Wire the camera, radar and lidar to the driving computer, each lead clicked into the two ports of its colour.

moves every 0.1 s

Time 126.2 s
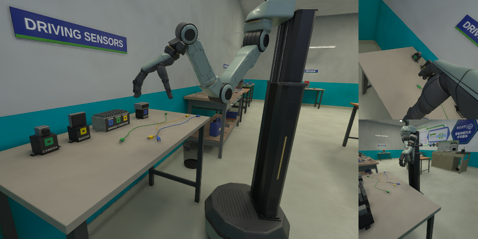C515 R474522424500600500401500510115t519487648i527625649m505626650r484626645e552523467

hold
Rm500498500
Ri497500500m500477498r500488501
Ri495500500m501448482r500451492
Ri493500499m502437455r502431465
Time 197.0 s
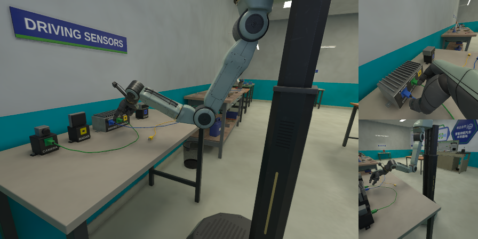C515 R415561491436576514521499598027t520524649i519589650m508552589r487549579e532549446

R522488497500482501500
R522489498500482501500
R522490498500482501500
R523491498500482500500
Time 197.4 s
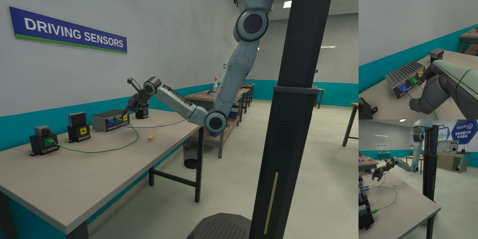C515 R426555489435575494490499599027t520524649i519589650m508552589r487549579e546553447

R523492497500482500500
R523493497500482500500
R523494497499482500500
R523495497499482501500
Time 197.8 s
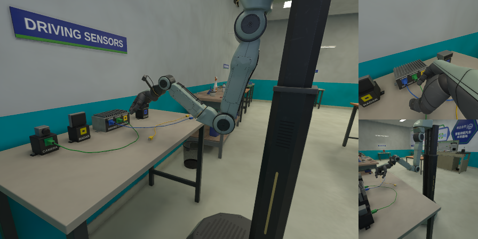C515 R435552486438576478466499594027t520524649i519589650m508552589r487549579e556555447

R524496497500482501500
R524498497500482500500
R523499497499482500500
R523501496499481500500
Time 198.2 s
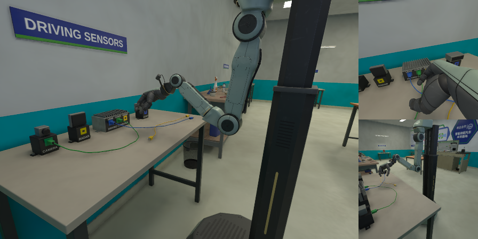C515 R446550484446575462442499581027t520524649i519589650m508552589r487549579e562556447

R523502496500481499500
R523503497500482499500
R523504496499482500500
R521505496499482500500
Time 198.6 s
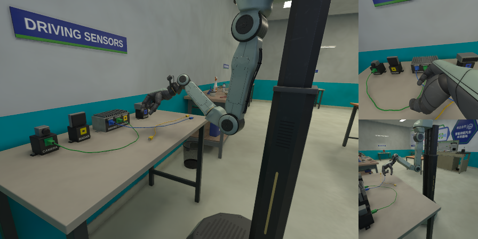C515 R458551480460575447420499560027t520524649i519589650m508552589r487549579e564556447

R519505497499483499500
R517504497499486499500
R514504498500489499500
R510504498500492500500
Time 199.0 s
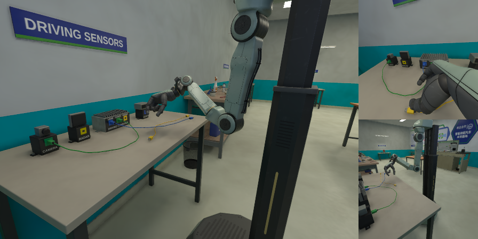C515 R466553478471574440410500543027t520524649i519589650m508552589r487549579e563556449

R507503498500494500500
R505502499
hold
hold
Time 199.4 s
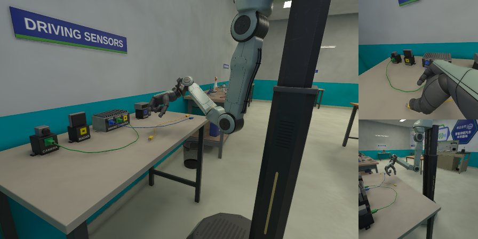C515 R469554478475575438407499536027t520524649i519589650m508552589r487549579e563556449

hold
R500502500
R500508500e499508501
R500515500e498517502
R500522500e499522501
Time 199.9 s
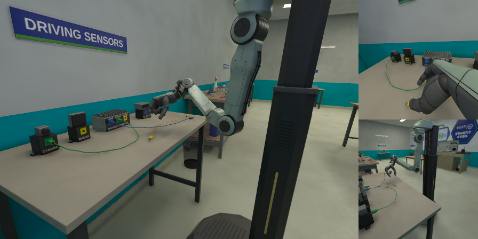C515 R469558478476575438407500536027t520524649i519589650m508552589r487549579e563559450

R500526500e501522499
R500526500e501521499
R500523500e500521500
R500521500e499521501
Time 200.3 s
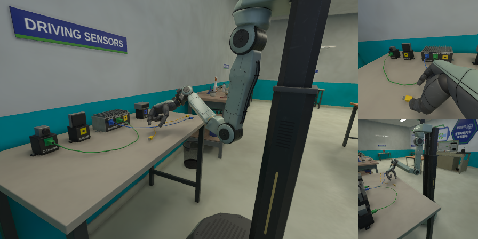C515 R469569478476575438407500536027t520524649i519589650m508552589r487549579e563569449

R500521500e499521501
R500517500e498521502
R500511500e497517503
hold
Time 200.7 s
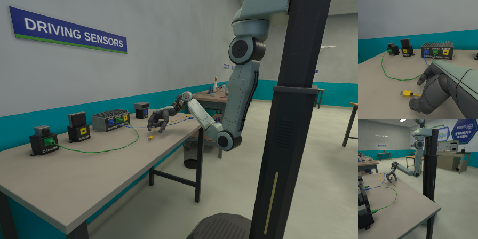C515 R469576478476575438407500536027t520524649i519589650m508552589r487549579e563578450

hold
hold
hold
hold
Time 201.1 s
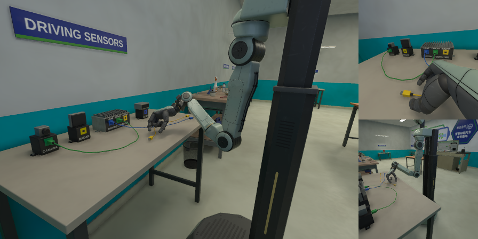C515 R469576478476575438407500536027t520524649i519589650m508552589r487549579e563578450

R498503496500499500500t500503500i500498500
R496505491500498500500t500505500i500495500
R494509486499497500500t500505500
R493512483499496500500t500504500i501495500
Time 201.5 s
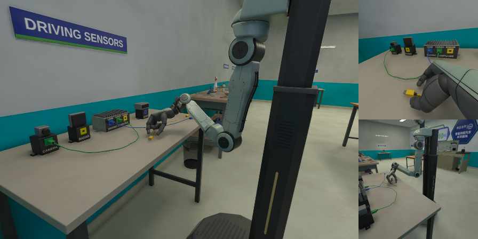C515 R467580473478574436406500533020t520529649i520584650m508552589r487549579e563578449

R494512486500496500500t500504500i501495500
R495510491500497500500t499504500i500495500
R497507495500498500500t500504500i500496500
R499503498500498500500t500504500i500495500
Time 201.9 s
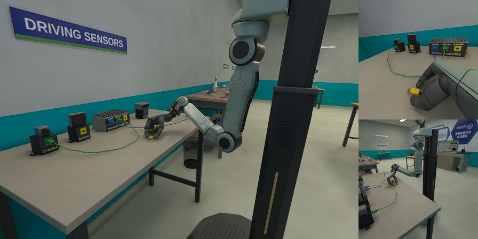C515 R465583470481574436404500529014t520533649i520579650m508552589r487549579e563578448

Rt499504500i500495500
Rt499504500i501495500
Rt498505500i500495500
Rt498506500i500495500
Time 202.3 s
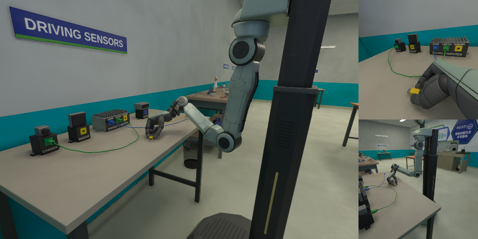C515 R465583470482574435404500528007t521536649i521572650m508552590r487549579e563578448

Rt498506499i500495500
Rt498507499
Rt499511497i502491497m500500499r500500499
Rt500520493i503482493m500499496r500500497
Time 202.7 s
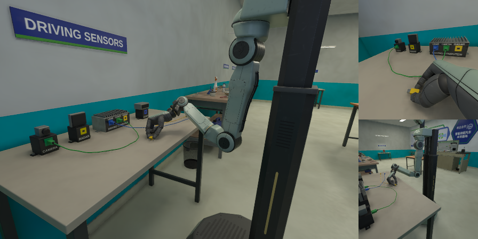C515 R465583470482574435404500528004t522539649i521570651m508553589r487549579e563578448

R500496500t501527490i505475489r500500496
R499489500500502500500m500500496
R496480498500506500500t501518494i500482493m500500496r500500497
R493476496500510500500t505510497i492490495m500500496r500500497
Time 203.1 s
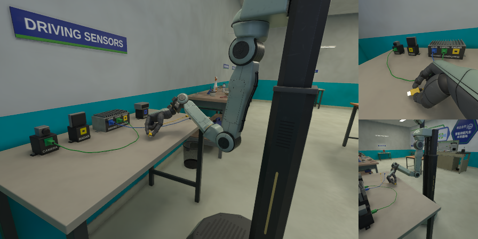C515 R463577469478574437406501534000t515542648i527569650m508552583r487549574e562578449

R487479494500515500500t510510497i493488495m500500496r500500497
R481485492500518500500t510514496i499485495m500500496r500501497
R477490491500519500500t506519494i502484494m500500496r500501497
R476493490500519500500t503521493i503481493r500501497
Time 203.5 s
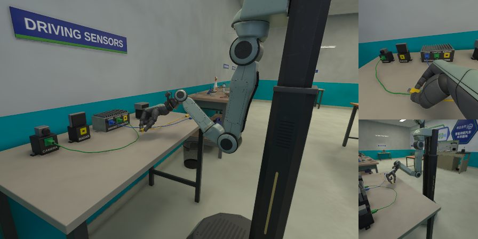C515 R454571466462574445418501557003t522539649i521570650m508552578r487550570e563578446

R476495489500519501500t503524492i504479492m500501498r500501497
R475495489500519501500t503526491i504477491r500501498
R475496489500519500500m500502498r500502499
R474497489500519500500i504476490
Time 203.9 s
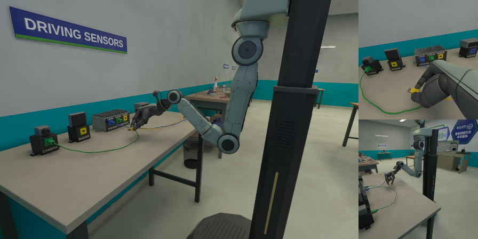C515 R442569463448574458438501578003t522540649i521570650m508554576r487552568e562578445

R474497489501519500500
R474498489501520500500
R474499489500520500500
R474499489500519500500
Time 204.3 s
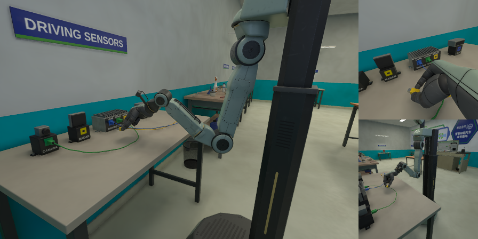C515 R431568460439574473460501592003t522540649i521570650m508554575r487552568e552577444

R474500489500519500500
R473501488500519500500
R473501488500519500500
R473502489500519500500
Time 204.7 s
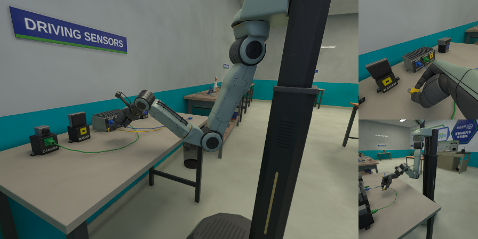C515 R418568455433574494492501600003t522540649i521570650m508554575r487552568e537573439

R474503489500519500500
R474503488500519500500
R474503489500518500500
R474504490500518499500
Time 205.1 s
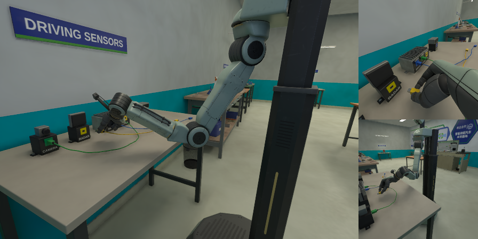C515 R407570452434574511517501599003t522540649i521570650m508554575r487552568e520565432

R475504491500517499500
R476504493500515500500
R480503497500513500500
R484502500500510500500
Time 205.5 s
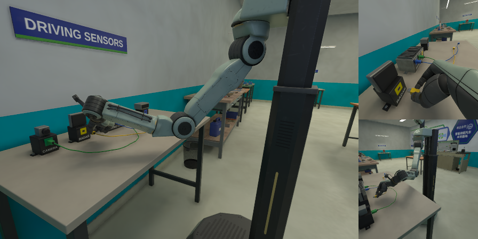C515 R396572451439574528542500591003t522540649i521570650m508554575r487552568e504553426

R489502501500507500500t504522492i504478491
R493501502500504499500t503515496i503485495r500500499
R496500502t502511497i501489496
R499500501499500500500i501489496
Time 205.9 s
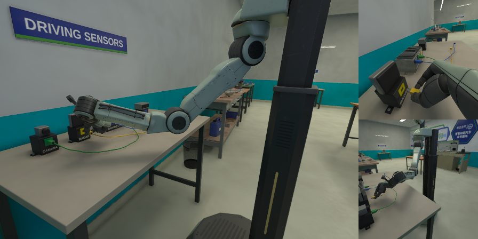C515 R393572452441575531546500589004t522539649i521570650m508554575r487552567e498548425

hold
hold
hold
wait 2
R496499502500498499500
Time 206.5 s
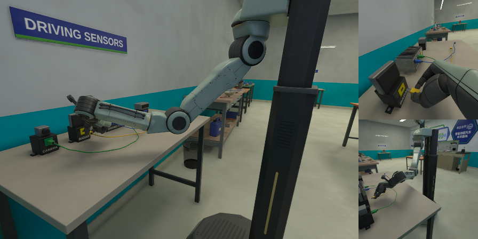C515 R393572452441575531546500589004t522540649i521570650m508554575r487552567e498548425

R493499504500495498500
R492499505500493498500
R492499505500494498500
R493498504500496499500
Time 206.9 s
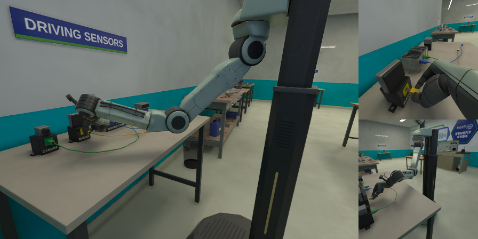C515 R390572454441577525538499592004t522540649i521570650m508554575r487552567e498548427

R495499502
R496500501
R495500502
R495500502
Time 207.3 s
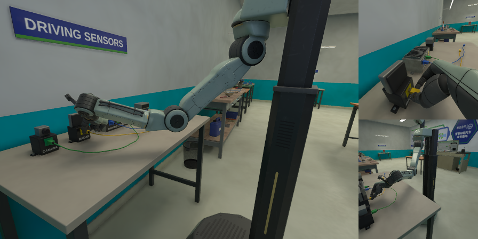C515 R388572455441577525538499593004t521540649i521571650m508554575r487552567e496547427

R494500501t503512496i502487496r500500501
R494501501t504515496i503485495
Rt504517495i503482494
Rt504520494i503480493
Rt504522492i504477491
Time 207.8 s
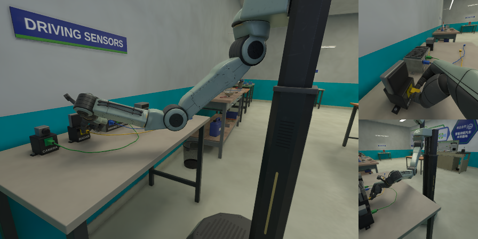C515 R387572455441577525538499593003t521540649i521570650m508554575r487552568e495545428

R497501500t505526490i505474489
R494501499499503501500t505527490i505472488
R491501498499505501500
R489501498500504500500
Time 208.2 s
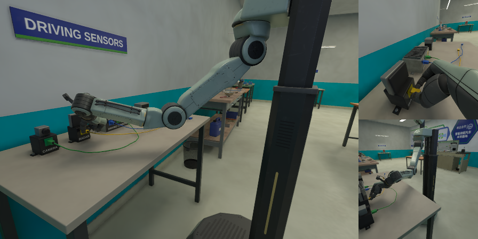C515 R386572455442576527542500591002t521541648i522571650m508554575r487552568e493543427

R487501499500503500500
R488501500
R489501499t503526489
R490501500
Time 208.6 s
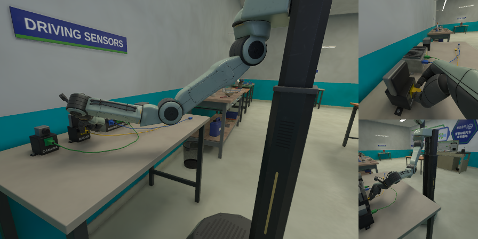C515 R385572455443577530545499589001t518544648i522573651m508554575r487552568e490539426

hold
hold
hold
R497501500
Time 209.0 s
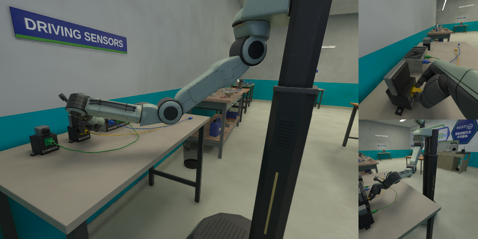C515 R384572455443577529545499589001t517544647i522573651m508554575r487552568e489538426

R501500500
R501500500
hold
hold
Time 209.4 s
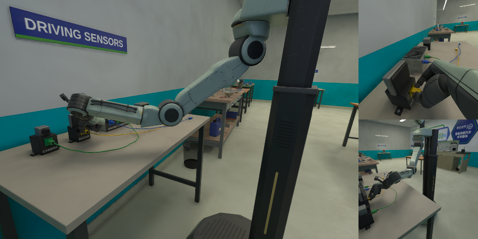C515 R385572455443577529544500590001t518543647i523573651m508554575r487552568e491540426

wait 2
Rt502513496i501484495
Rt500499500i500499500
Ri500501500
R500500499
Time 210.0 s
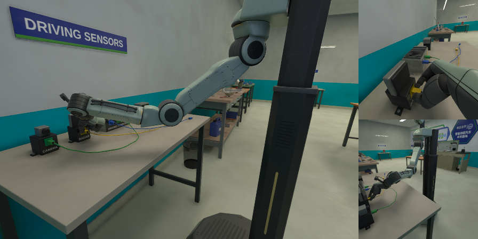C515 R385572455442576529544500590004t518541648i522575651m508554575r487552568e491540426

Rt501500500
Rt500499500i500500499
Rt500495500i500504499m500500501r500500501
Rt501491501i499507499m500499506r500498505
Rt501488501i497510499m500499507r500499506
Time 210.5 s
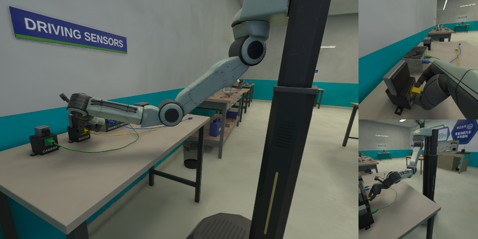C515 R385572455442576529544500590009t518538648i522578650m508554576r487552568e491540426

Rt501488501i498509500m500500507r500499506
Rm500500507r500499506
Ri499502500m500499506r500498505
Rt500498500m500499504r500498504
